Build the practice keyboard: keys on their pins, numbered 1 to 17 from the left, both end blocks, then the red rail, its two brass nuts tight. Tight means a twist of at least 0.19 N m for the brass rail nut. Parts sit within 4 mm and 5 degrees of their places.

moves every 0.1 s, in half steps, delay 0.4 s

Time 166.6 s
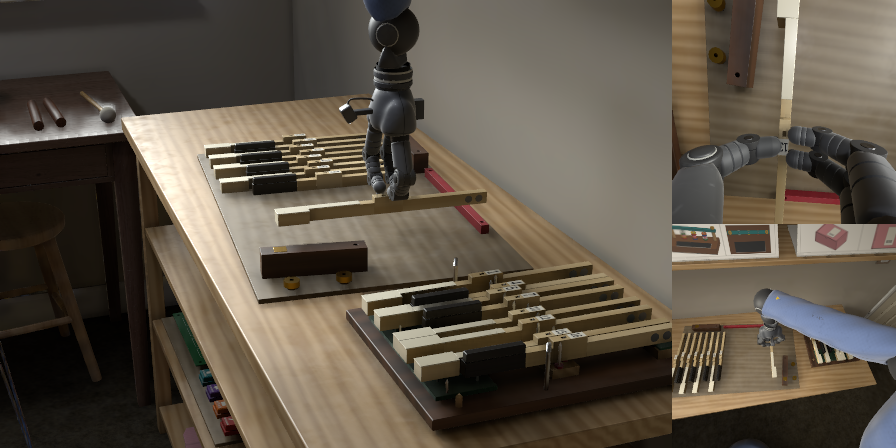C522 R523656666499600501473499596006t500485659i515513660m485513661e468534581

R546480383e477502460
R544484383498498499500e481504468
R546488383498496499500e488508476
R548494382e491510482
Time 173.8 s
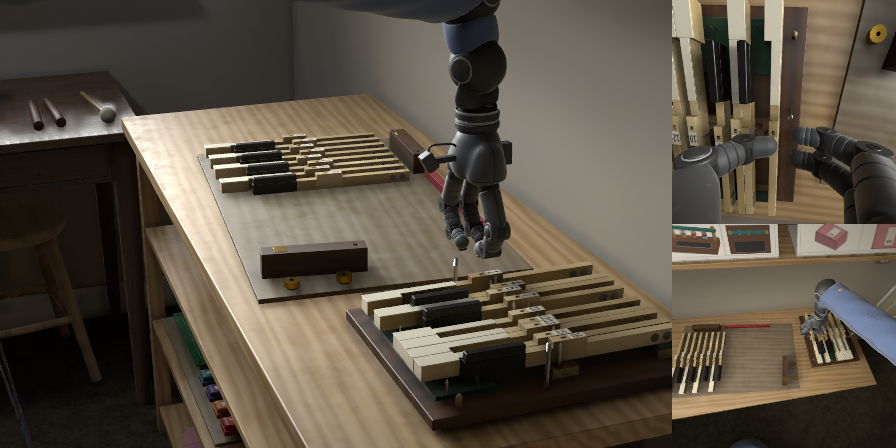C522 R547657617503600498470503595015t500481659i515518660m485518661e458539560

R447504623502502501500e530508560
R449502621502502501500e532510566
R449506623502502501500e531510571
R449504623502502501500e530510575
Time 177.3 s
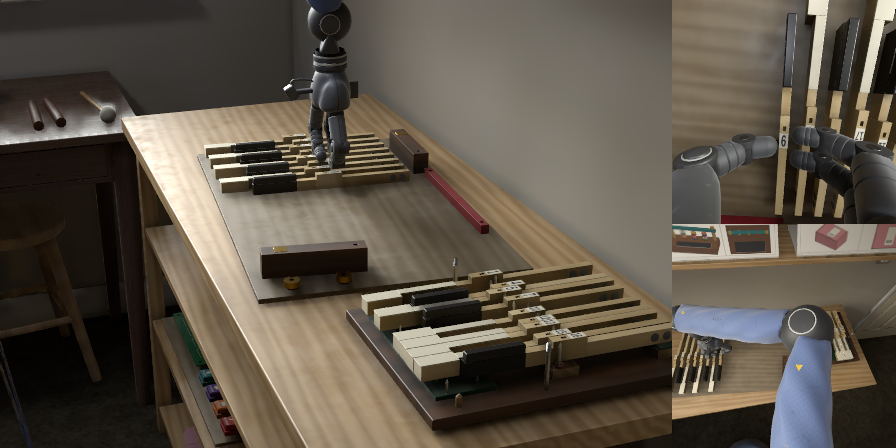C522 R498666738500600501476499597015t500481659i515518660m485518661e479541638

R499508502
hold
hold
Rt500506499i500496500m500495499
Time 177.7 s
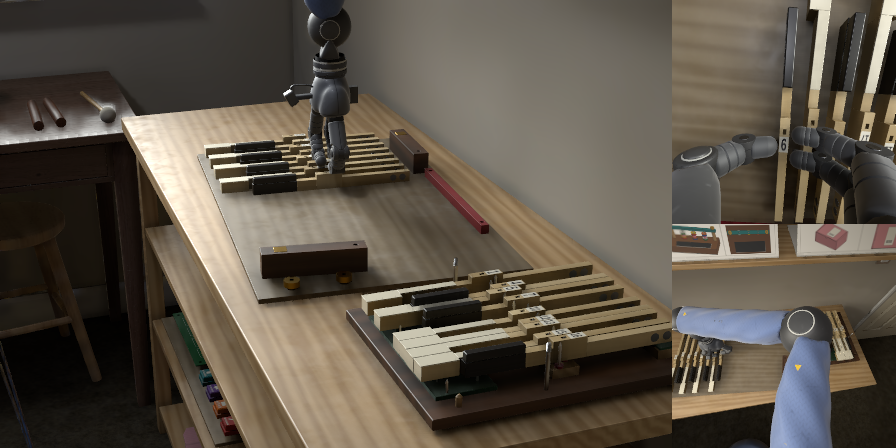C522 R497670738500600501476499597015t500481659i515518660m485518661e480544639

Rt500507499i500495500m500494499
hold
Rt500499500i500495500m500495500
Rt500500499i500499499m500499499
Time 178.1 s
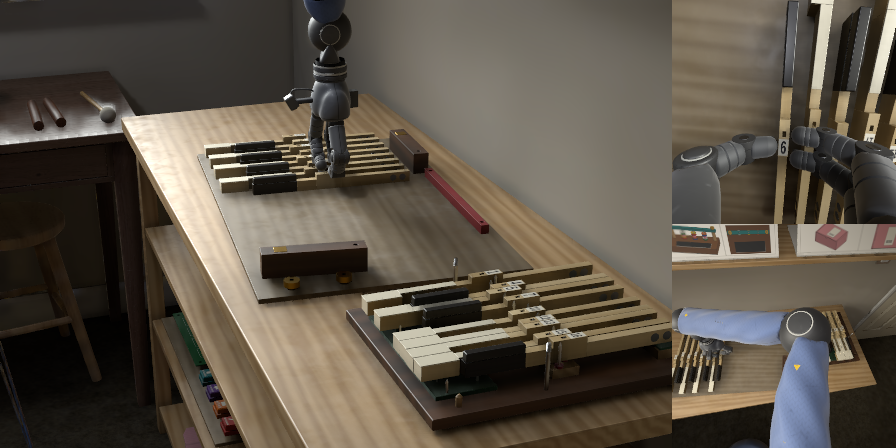C522 R498670738500600501476499597015t500481659i515518660m485518661e480544639

Rt500503497i500498498m500498498
Rt500507496i500497498m500497498
Rt500507496i500496498m500496498
Rt500507496i500495498m500495498
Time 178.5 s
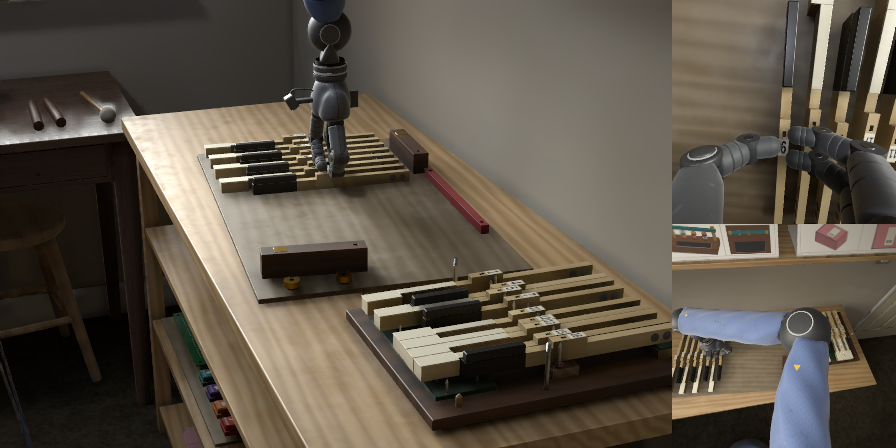C522 R498670738500600501476499597006t500484659i515512660m485512660e480544639

Rt500507496m500494497
hold
hold
R498488500
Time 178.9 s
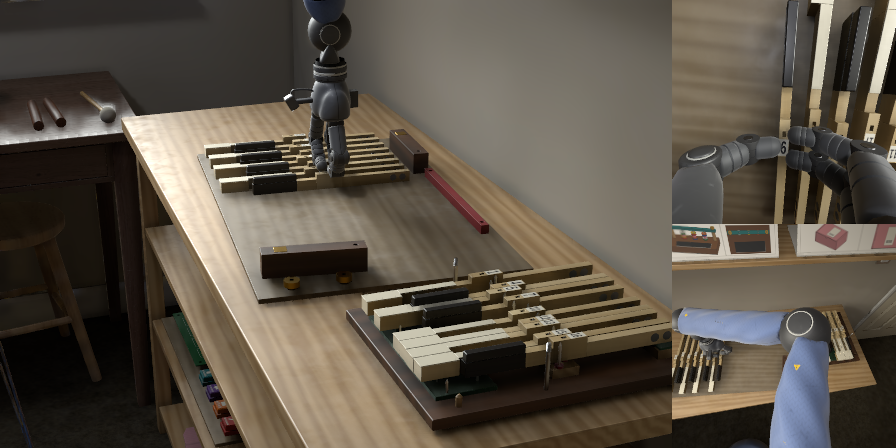C522 R498671738500600501476499597006t500485658i515513660m485513660e480544639

R497476497
R498466484
R502464467
R510470433e497480439
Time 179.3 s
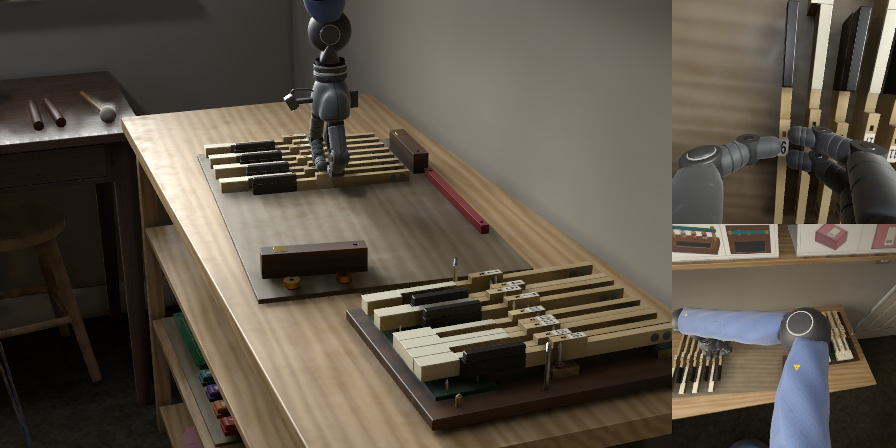C522 R498670738500600501476499597006t500485658i515513660m485513660e480544639

R515480405e495484415
R519482388e491490401
R521484381498498500500e486490398
R524482378e482492397
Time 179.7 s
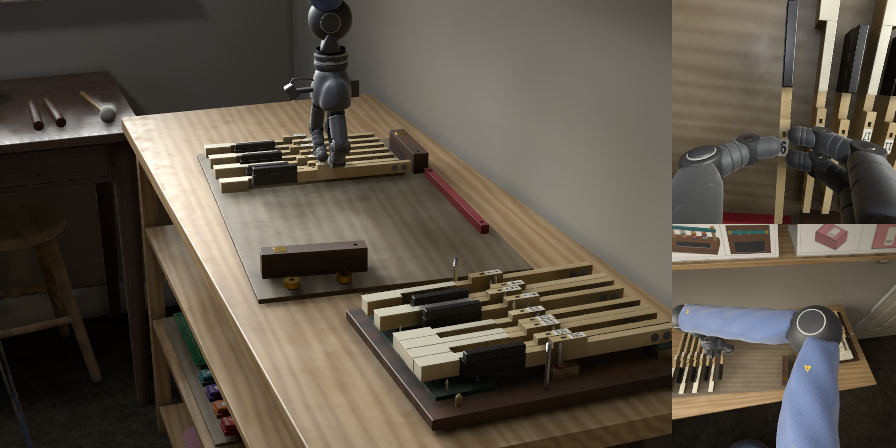C522 R498664732500600501476499597006t500485658i515513660m485513660e479541634

R527482380498498500500e478494398
R531482379e474494399
R531482380500498500500e471498404
R534482382498496500500e469498411
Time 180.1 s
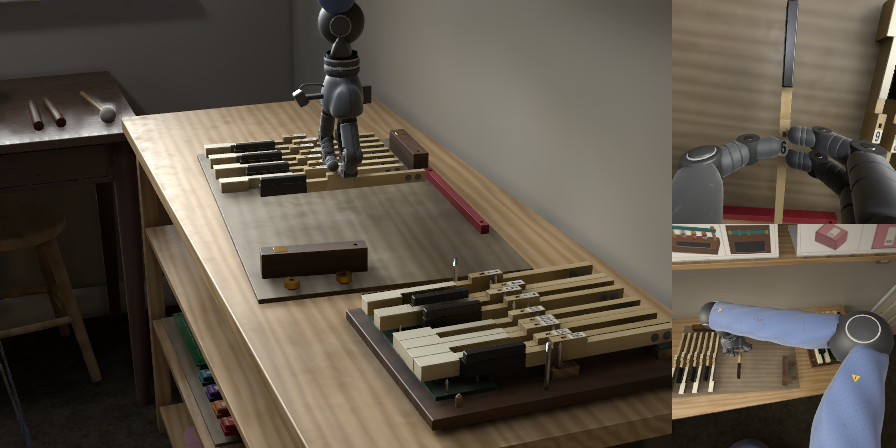C522 R503661707500600501475499597005t500485658i515513660m485513660e477536612

R537480381e466496418
R540482382498498500500e465496422
R542482382e467502428
R544482383498498500500e469504438
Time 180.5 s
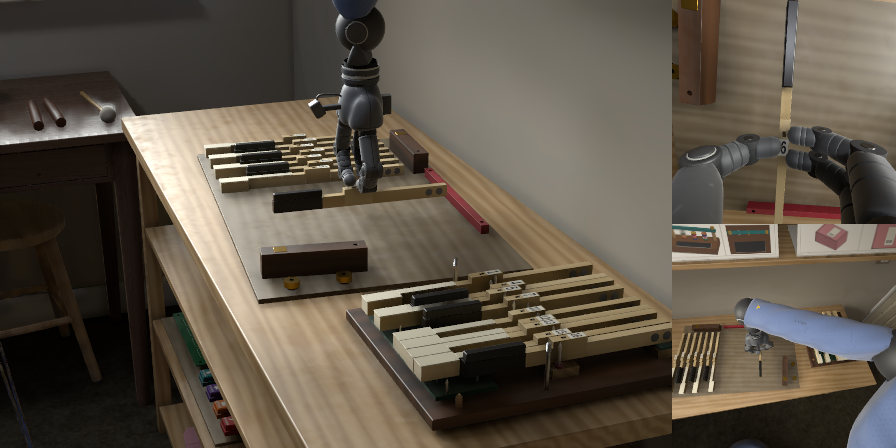C522 R510657680500600501474499596005t500485658i515513660m485513660e471535588

R547482385e469500444
R549480386498498499500
R550480388498496499500
R552482388e479504466
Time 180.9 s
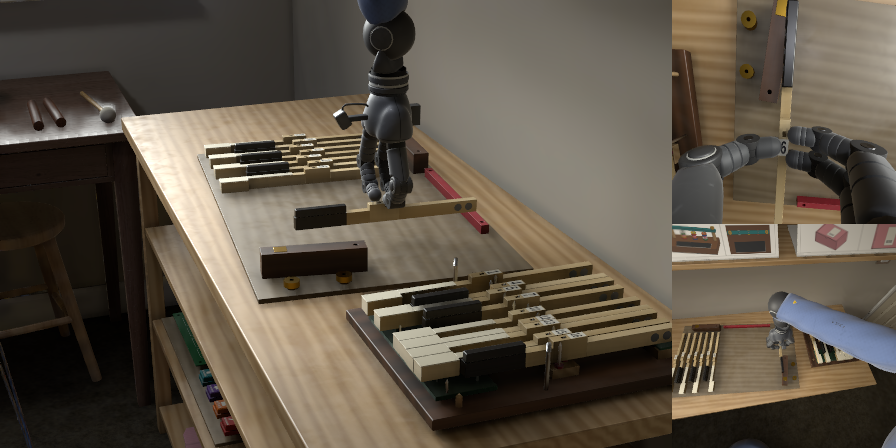C522 R521654650499600501472499596005t500485658i515513660m485513660e461534567

R554486391500498498500e483500475
R559490392
R559496392498498499500
R560502396
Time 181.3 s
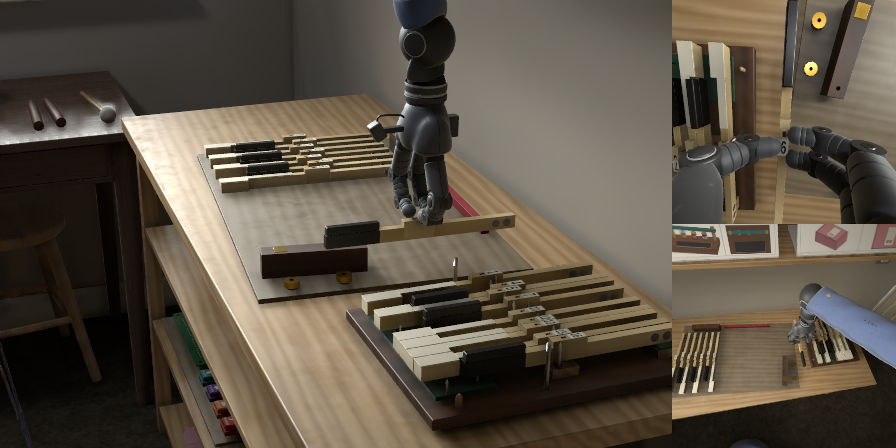C522 R532651627499600501470499595005t500485658i515513660m485513660e456534558

R557504403e511512512
R549504419e515508519
R540500440e518512522
R527504460e515514519
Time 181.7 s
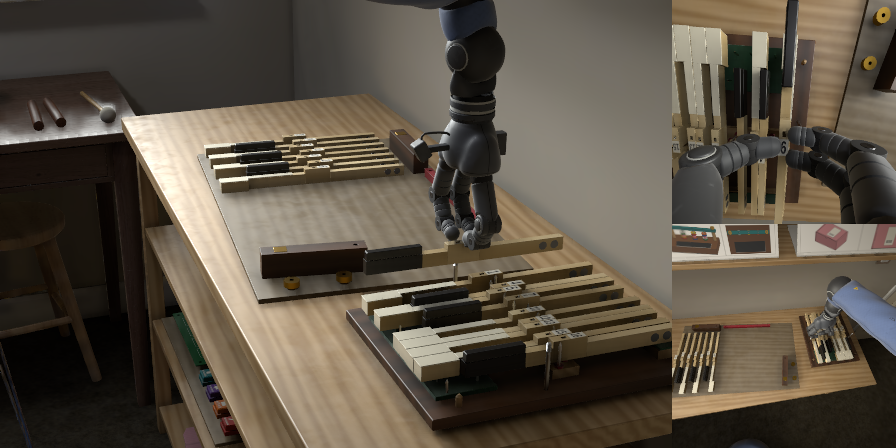C522 R546650603499600501468498595005t500485658i515513660m485513660e453535553

R516506475
R507506488
R501502496
R498500500
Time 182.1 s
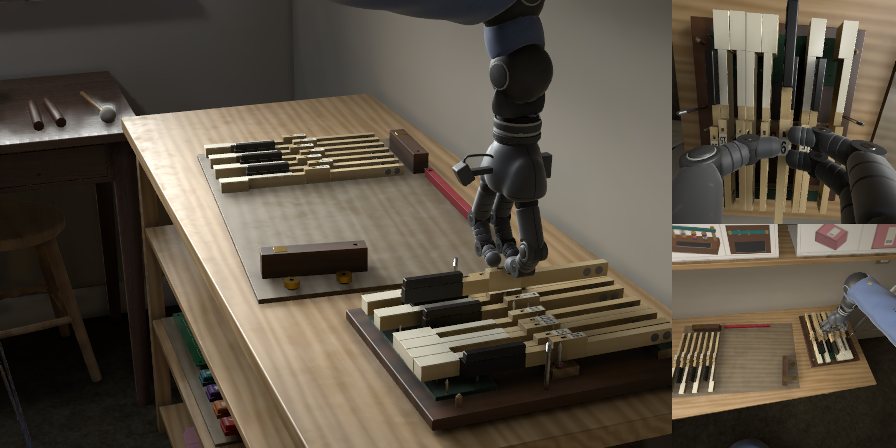C522 R556652586499600501468499595005t500485658i515513660m485513660e454536555

hold
hold
hold
hold
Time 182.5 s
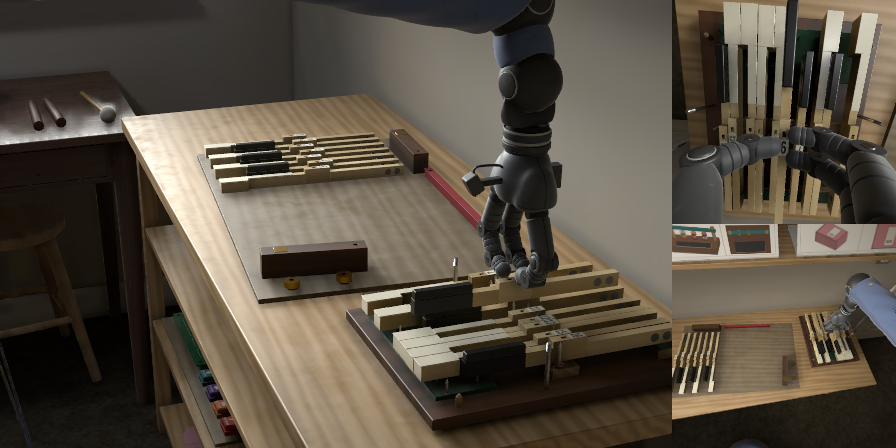C522 R558654583499600501468499595005t500485658i515513660m485513660e455538556

hold
R497494503
hold
hold
R496494501
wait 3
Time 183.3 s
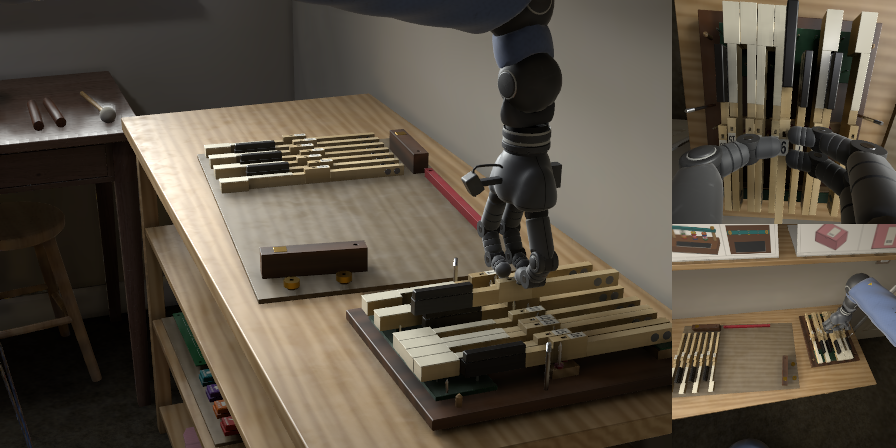C522 R558654583500600500468500595005t500485658i515513660m485513660e456538556

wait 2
R501498504
R505500505501500498500
R512500507503500497500
R516500506503500497500
R519500510503500497500
R517500508
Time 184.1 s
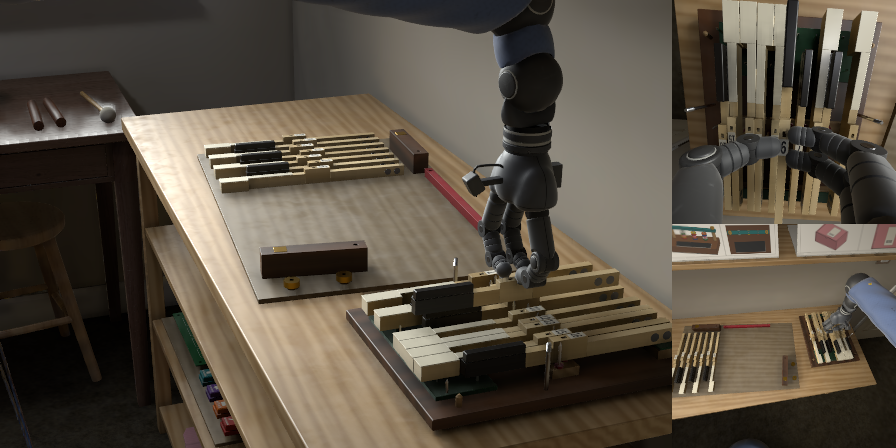C522 R559654583500600501468499595005t500485658i515513660m485513660e456538557

R512498505
R505494503
R501494504
hold
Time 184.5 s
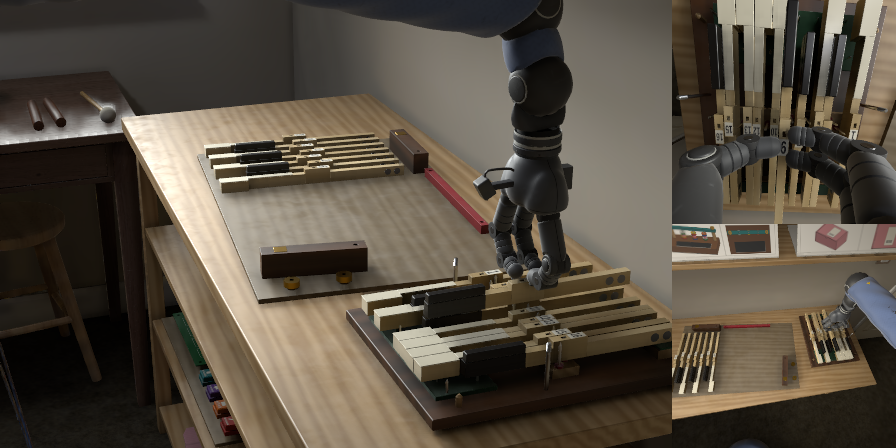C522 R563655585501600503468497595005t500485658i515513660m485513660e457539559

R498496500
R498496500
R498498500
R496502501
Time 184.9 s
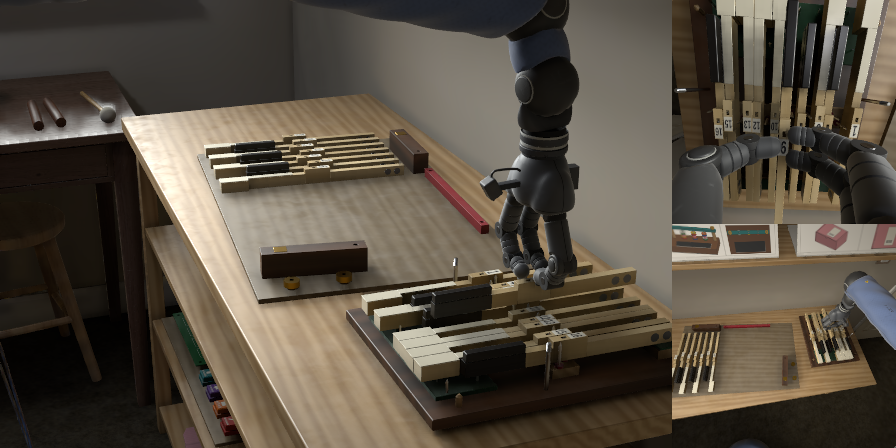C522 R565655585501600503468497595005t500485658i515513660m485513660e459540561

R496506501
R496510501
R497512503
R497514503
R499516502
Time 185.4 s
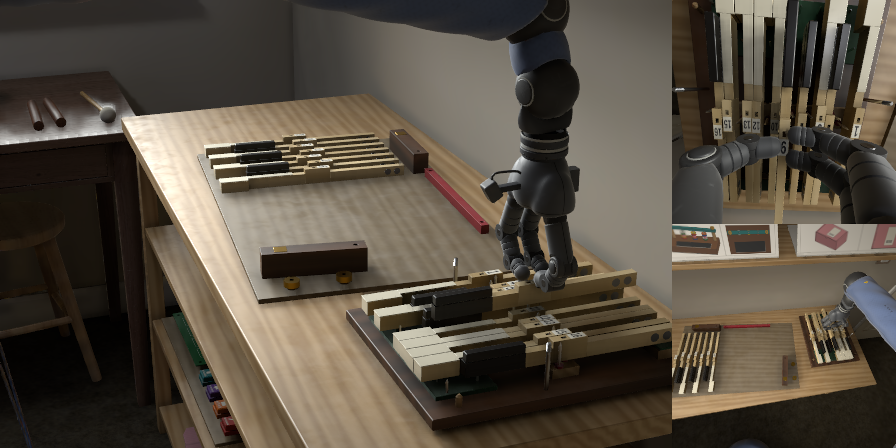C522 R565656585501600503468497595005t500485658i515513660m485513660e459540561

R498514500
R496510501
R496508501t500506497i500496498m500495497
Rt500502499i500499499m500498499
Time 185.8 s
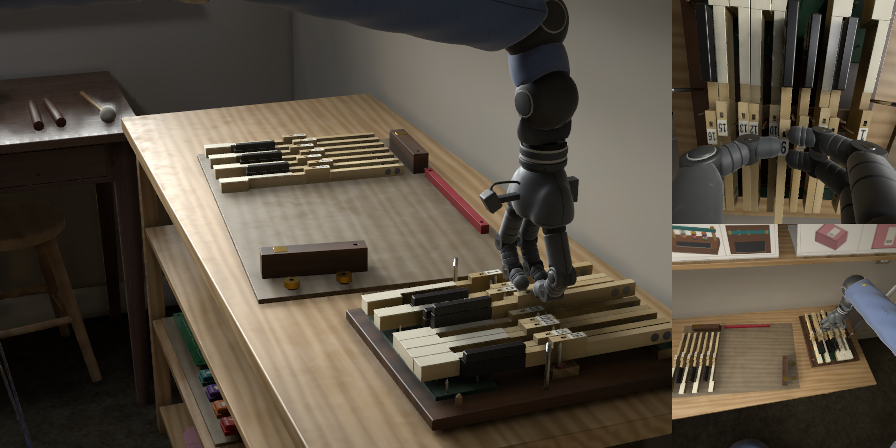C522 R565660585501600503468498595005t500485658i515513660m485513660e459542561

Rt500499500i500501500m500501500
Rt500498500i500502500m500502500
Rt500496500i500504500m500504500
Rm500504500
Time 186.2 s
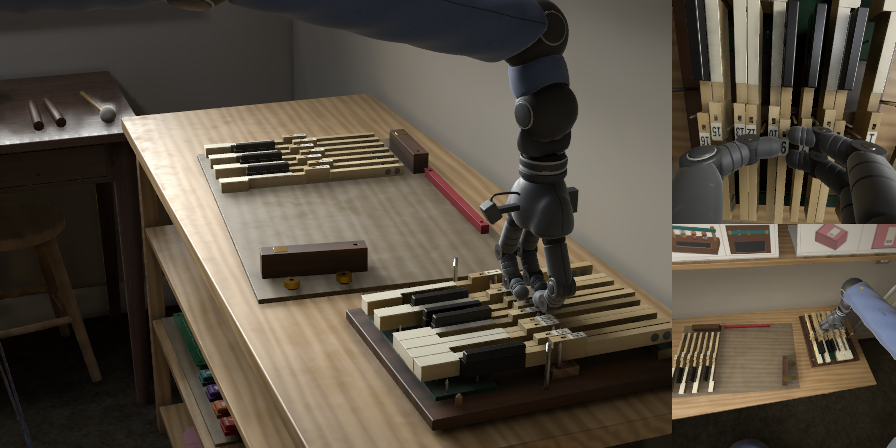C522 R565663585501600503468498595005t500485659i515513660m485513660e460544561

hold
hold
hold
hold
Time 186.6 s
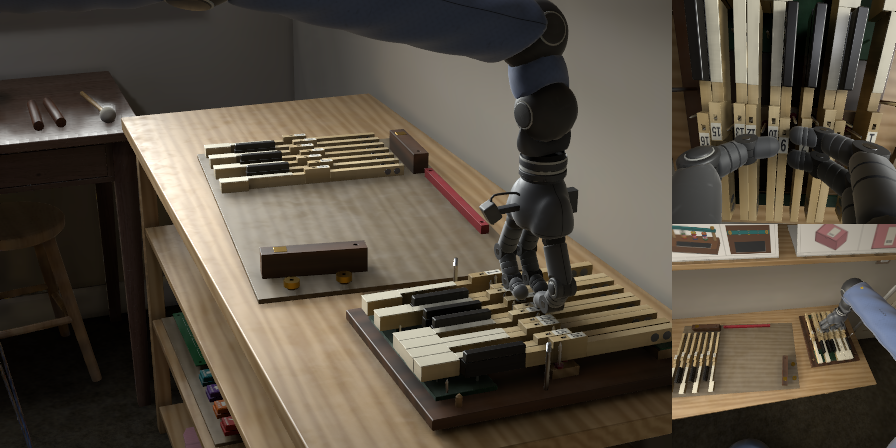C522 R565663585502600503468497595011t500482659i515516660m485516660e460544561

R495484503
R492472510
R483474531
R473480556
R461484582
R452488601
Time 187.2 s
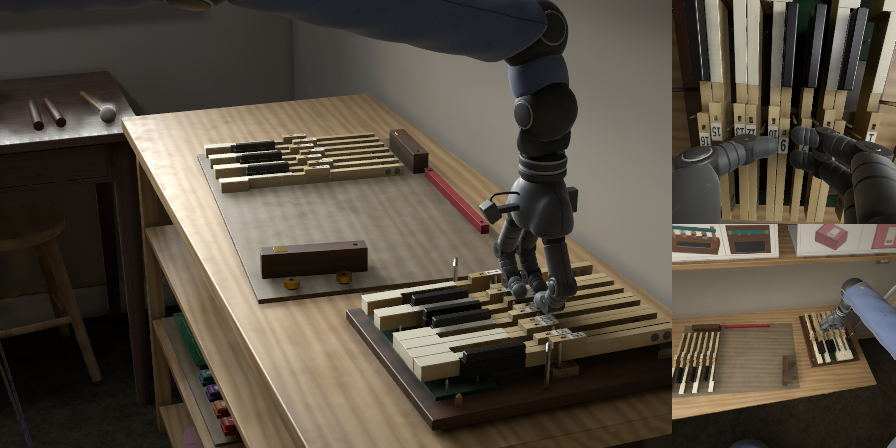C522 R565662585502600503468497595014t500481659i515517660m485518660e460544561

R447490613e510498516
R446494617500502502500e515494525
R446498619
R444502620500502502500
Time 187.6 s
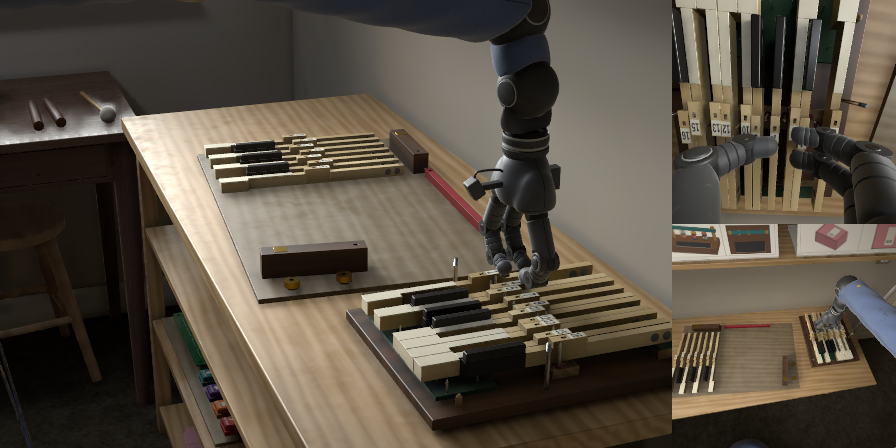C522 R558658600502600503468498595014t500481659i515517660m485518660e458541559

R444504618500502502500e523504540
R446504617500502502500e527502549
R446502619500502500500e528504551
R444502620500504500500e529508557
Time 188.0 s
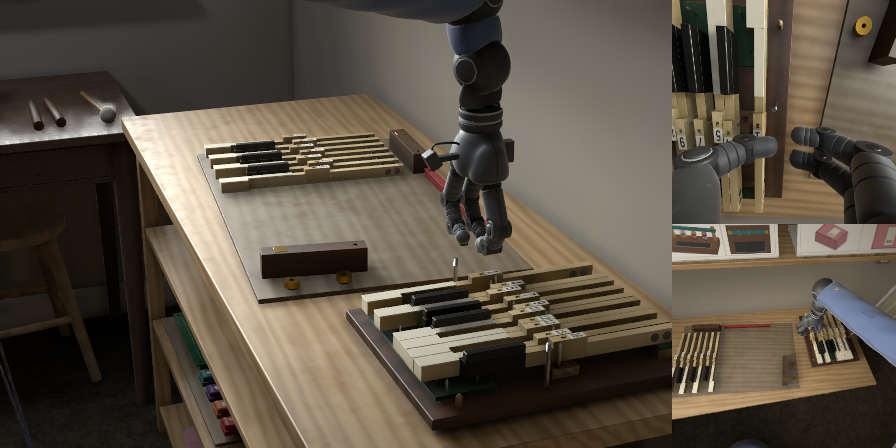C522 R548657623502600502469498595014t500481659i515517660m485518660e460539562

R446502617e528506559
R446504619500502502500e530508567
R444504618500502502500e528506567
R444504620e527508574
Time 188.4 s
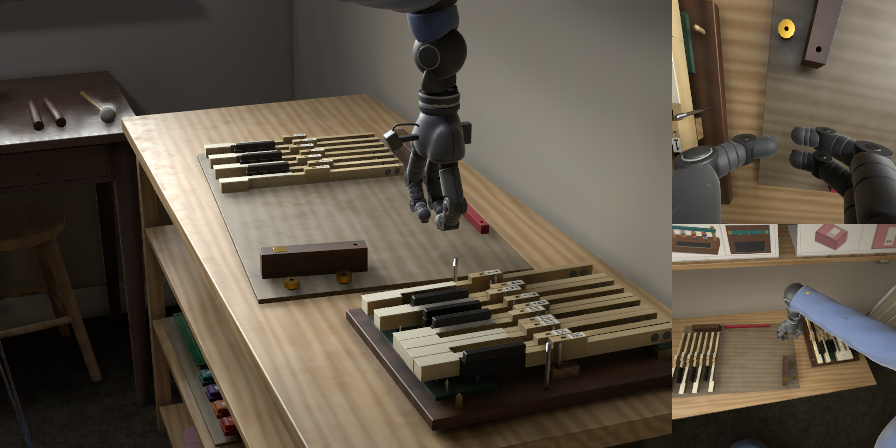C522 R536659649502600501471499596014t500481659i515517660m485518660e465539572

R446502619500502502500e526508578
R446504617500504502500e525512582
R446502617e522510587
R444504620500502500500e521514588
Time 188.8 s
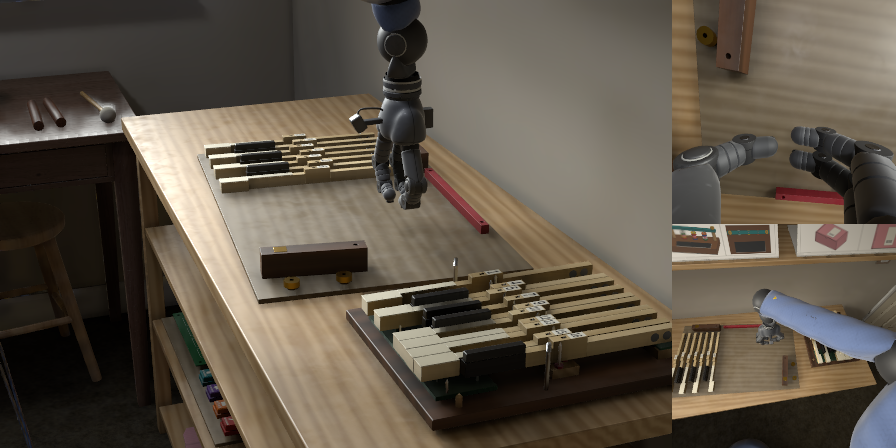C522 R524661675501600501473500596014t500481659i515517660m485518660e471539586

R442502620e518514593
R444504618e509482607
R448502617e504476611
R448500610e503498598
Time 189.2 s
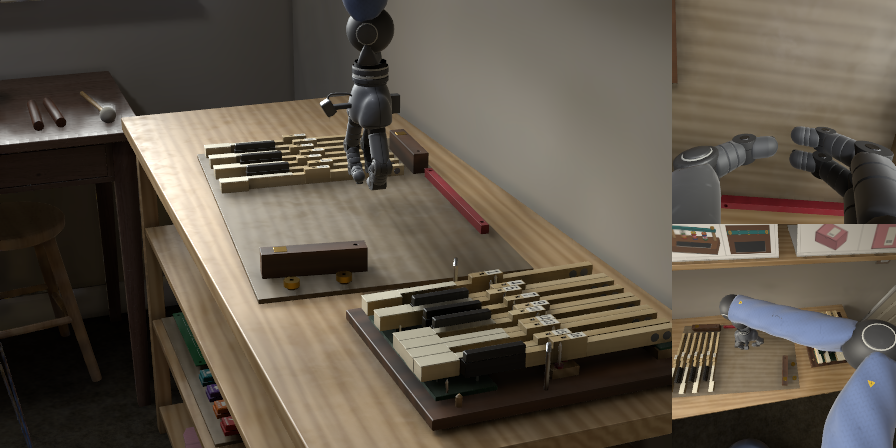C522 R513662701500600500475500597014t500481659i515517660m485518660e476540605

R456504592e502514580
R467504571e500514558
R476504550e500514541
R483506531e501514527
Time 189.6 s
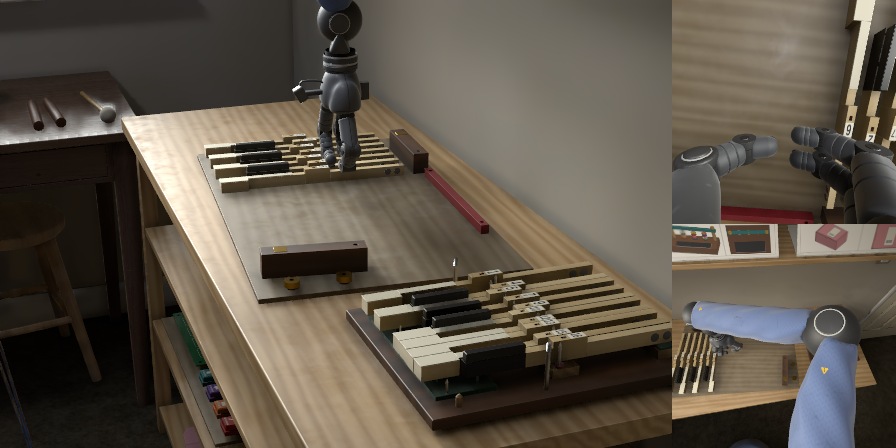C522 R501663727500600500476500597014t500481659i515517660m485518660e479537629

R490506517e501512512
R496506507e501512506
Re501508504
R498498500500502500500
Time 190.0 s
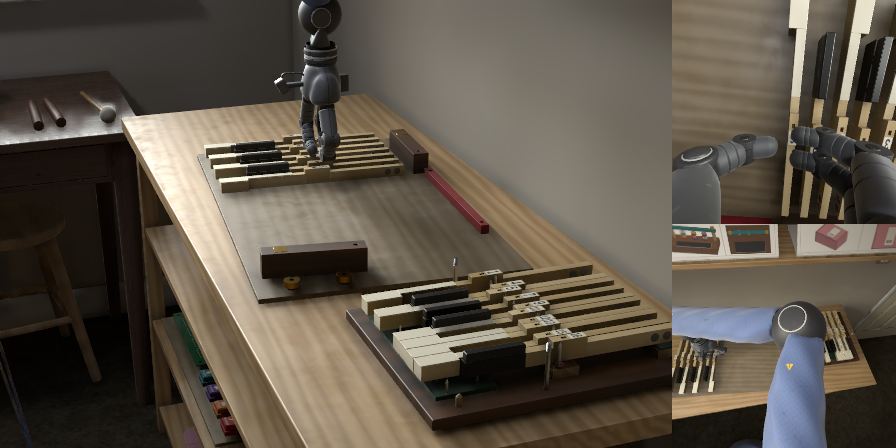C522 R493665744500600500476500597014t500481659i515517660m485518660e479539645

hold
hold
hold
hold
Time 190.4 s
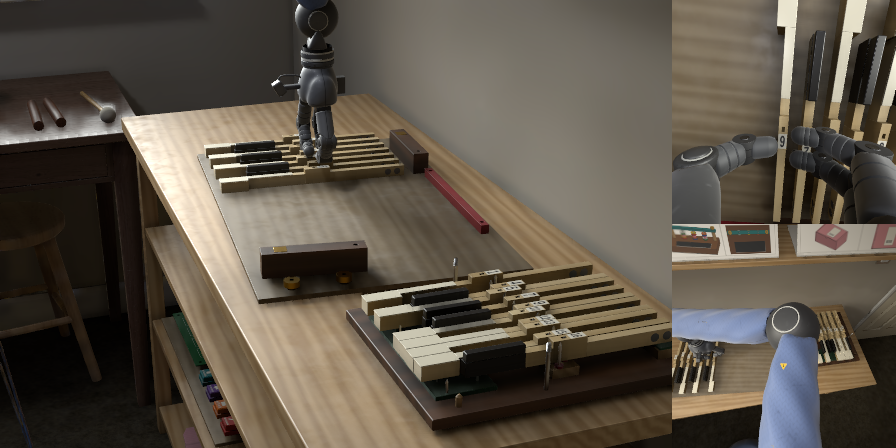C522 R492666746500600500476500597014t500481659i515517660m485518660e479540646

R498498500
R500500500
hold
hold
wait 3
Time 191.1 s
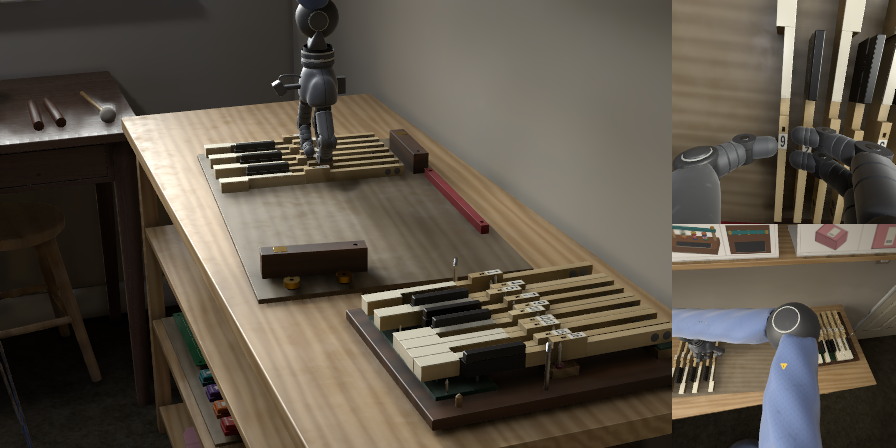C522 R492666746500600500477500597014t500481659i515517660m485518660e479541646

hold
R496500501
R496504501
R496512501
R496516501
R496512501
R498506500
R498502500
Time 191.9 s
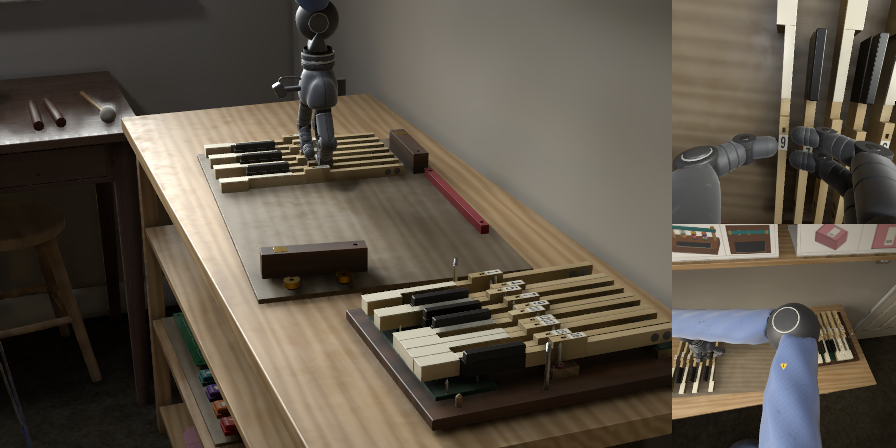C522 R492667746500600500477500597014t500481659i515517660m485518660e479541646

hold
Rt500505500i500496500m500496500
Rt500506500i500495500m500495500
Rt500506500m500495500
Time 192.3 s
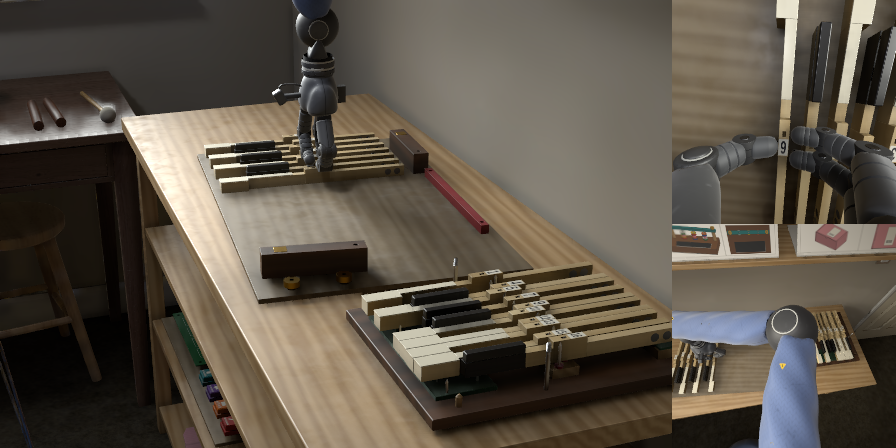C522 R492670746500600500477500597014t500481659i515517660m485517660e479543646

Rt500501500i500495500m500495500
Rt500500499i500499500m500499500
Rt500503497i500497498m500497498
Rt500507495i500496497m500496497
Rm500495497
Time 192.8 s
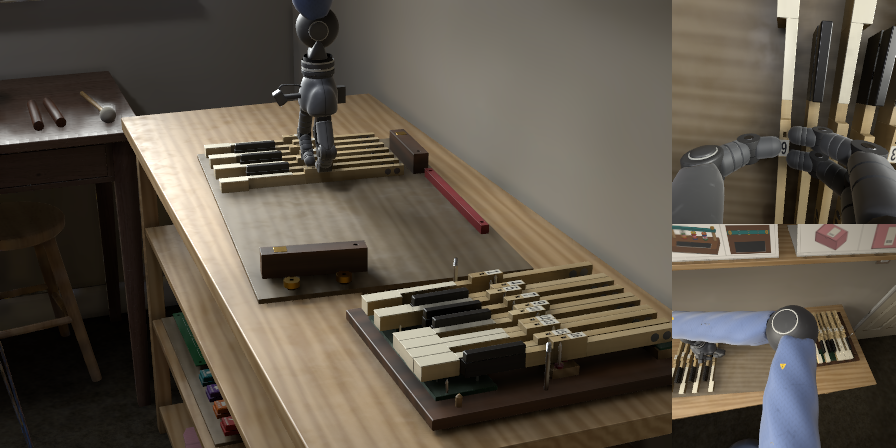C522 R492670746500600500477500597006t500486659i515514660m485514661e479543646

Rt500508495i500494497m500494497
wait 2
R496486501
R498472499
R499450488
R502436475e495462466
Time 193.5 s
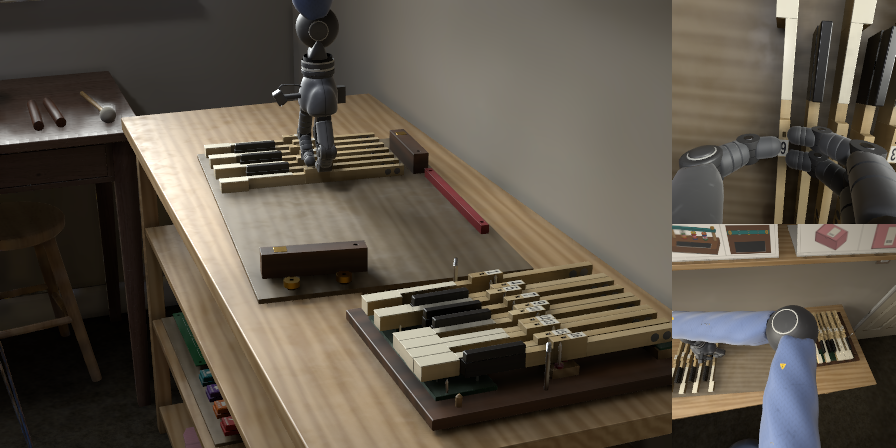C522 R492671746500600500477500597005t500485659i515513660m485513660e479543646

R506442453e496464452
R509458432e497476433
R517474405e497486410
R522486387500498500500e493492394
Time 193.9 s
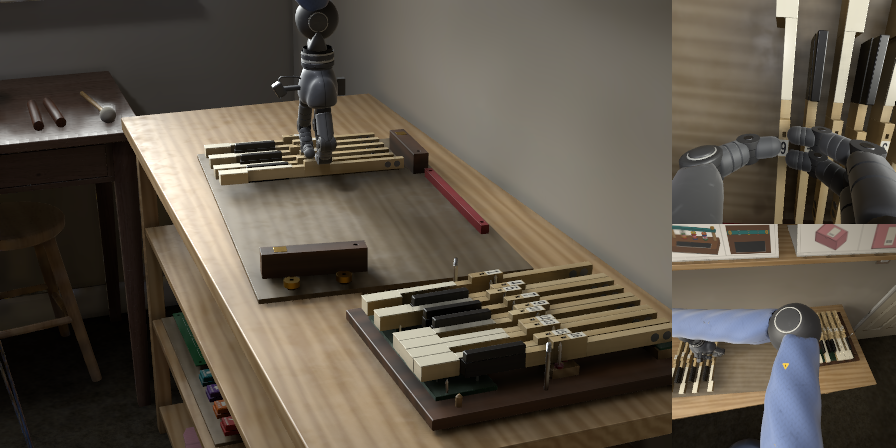C522 R492663743500600500477500597005t500485659i515513660m485513660e478537641

R528490377e489496387
R528490375498498500500e485496392
R530490377498498500500e480494398
R533492378498496500500e476498401
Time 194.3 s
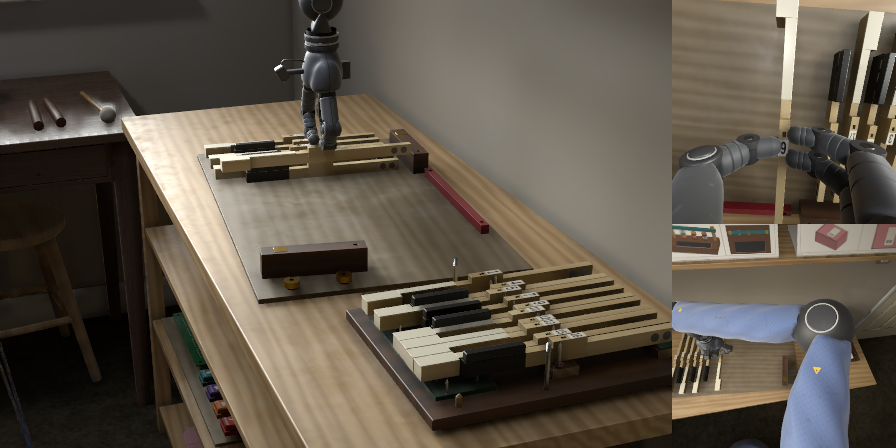C522 R495656729500600501477499597005t500485659i515513660m485513660e478533628

R537490379e475504401
R539490380498498500500e472506408
R543490379e469504413
R543490379498498500500e466502418
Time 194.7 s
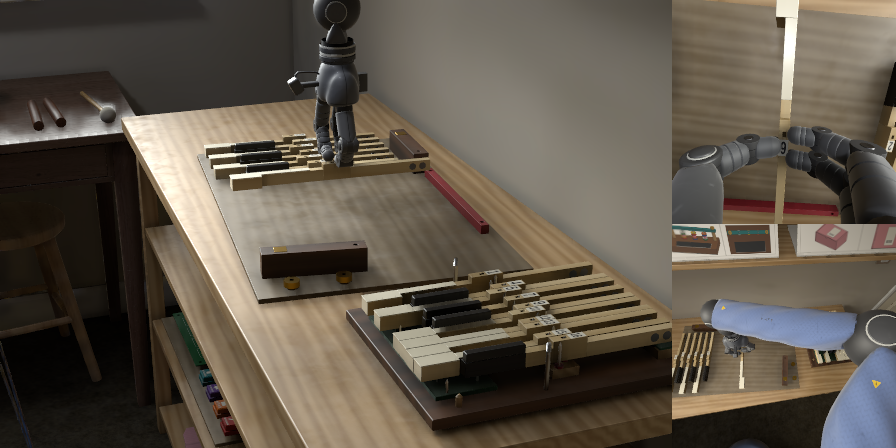C522 R502654701500600501475499597005t500485659i515513660m485513660e474531603

R544488381e466502424
R549488384498498499500e468506434
R551490386498496499500e470506442
R555490385e475510451
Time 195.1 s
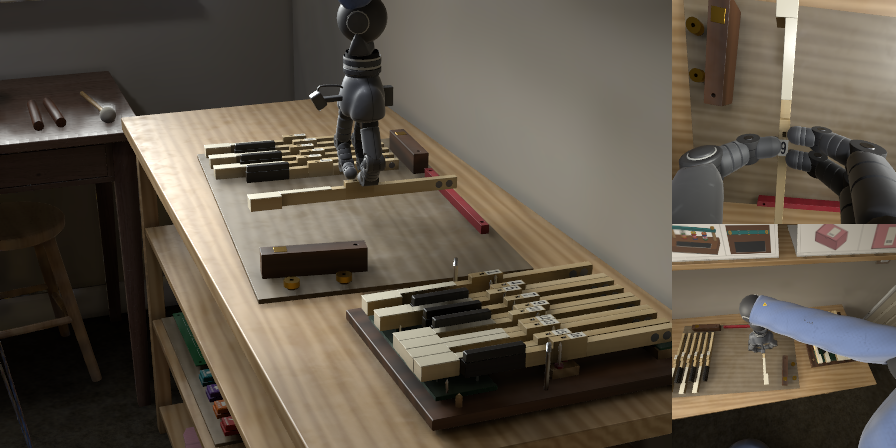C522 R511653674500600501473499596005t500485659i515513660m485513660e467531581

R557488386500498498500e476508457
R558488388500498498500e481506466
R558490388498498499500e488506478
R561492391e495508489
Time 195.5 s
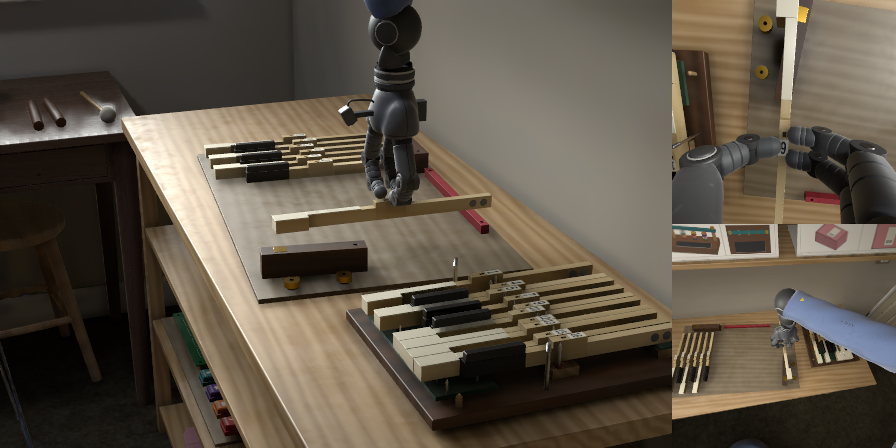C522 R522651648499600501470499596005t500485659i515513660m485513660e460532565

R564498395e501512498
R565500399e505512503
R553502416e511514510
R542504438e514514515
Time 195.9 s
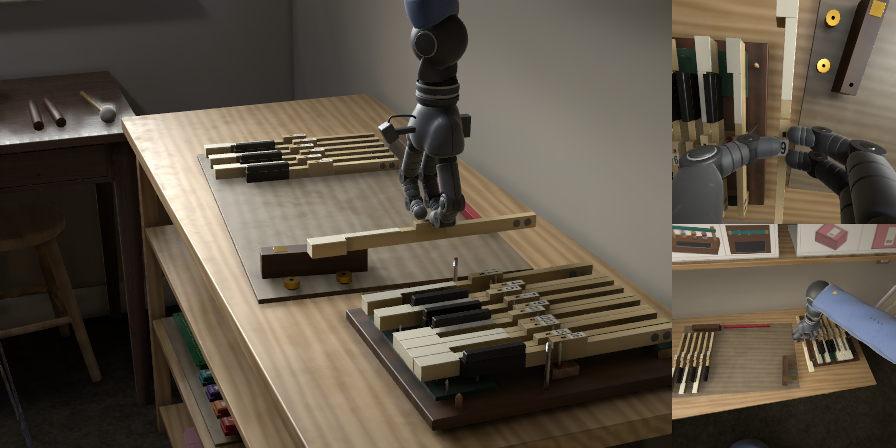C522 R536650622499600501469499595005t500485659i515513660m485513660e454533557

R529508460
R518508475
R507506488
R501502496
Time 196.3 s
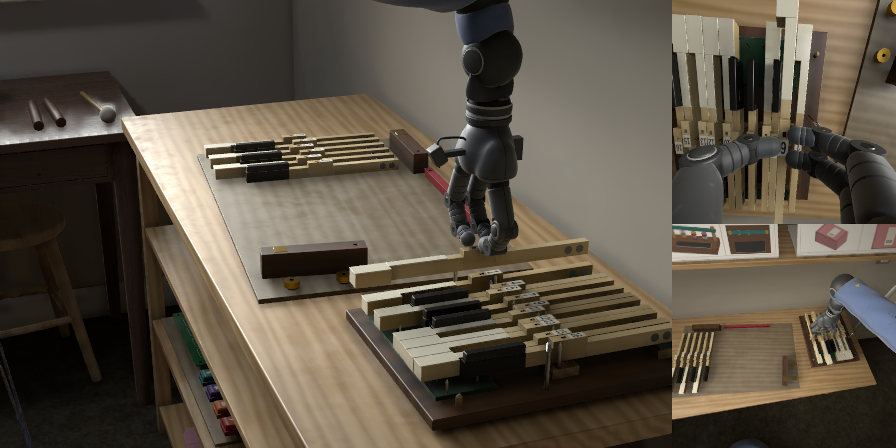C522 R550651600499600501469498595005t500485659i515513660m485513660e454534556

R498500500
R499498502
hold
hold
